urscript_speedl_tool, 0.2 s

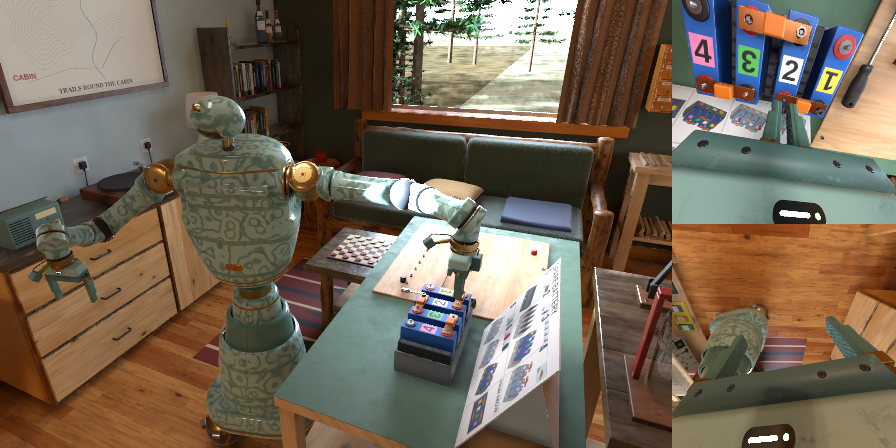R -814 754 1163, 1 100 9, -98 0 17, 110. L 300 635 970, 0 100 0, 44 0 90, 9. Base. Camera 802, -1 41 91, 100 2 0

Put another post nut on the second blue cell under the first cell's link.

speedl(in_tool([0.000, 0.000, 0.000, 0.00, 0.00, 0.00]), a=5) # right
rq_move(0) # right
speedl(in_tool([-0.002, -0.002, 0.022, 0.00, 0.00, 0.00]), a=5) # left
rq_move(254) # left
set_base([0.000, 0.000, 0.00])
